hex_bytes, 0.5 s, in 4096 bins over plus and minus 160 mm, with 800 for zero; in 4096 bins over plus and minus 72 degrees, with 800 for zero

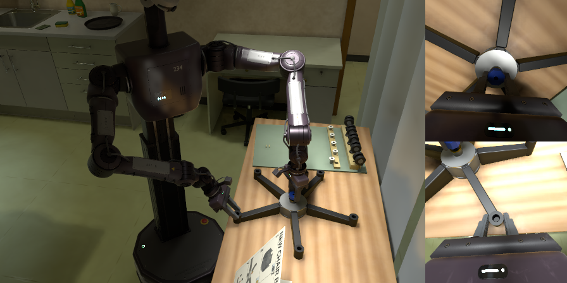R 48 1081 1052, 63 77 -13, -21 0 -98, 33. L 278 1049 1108, 1 100 0, -31 0 95, 35. Base. Camera 1127, -2 58 82, 100 4 0

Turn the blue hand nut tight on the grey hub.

8008008008008008075708008018008008007F0C61800800800
